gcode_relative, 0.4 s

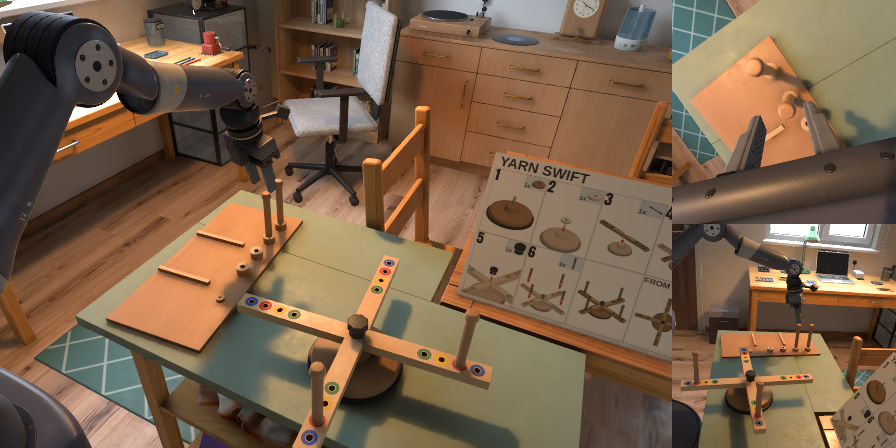R 717 8 173, 24 -6 -97, -25 -97 0, 42. Base. Camera -12 -517 682, 74 35 -57, 45 -89 2

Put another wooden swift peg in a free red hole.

G91 G1 X6.5 Y-3.8 Z-42.4
